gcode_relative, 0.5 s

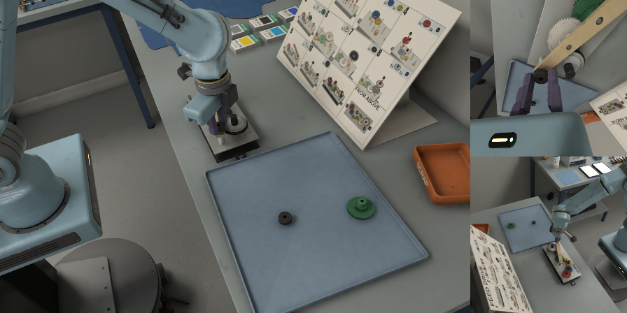R 519 -107 88, 0 0 -100, 80 60 0, 23. Base. Camera 396 -674 589, 16 67 -73, 92 -36 -12

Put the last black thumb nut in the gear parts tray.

G91 G1 X-10.5 Y3.5 Z0.1 A-0.2 B0.5 C61.0 S13.6
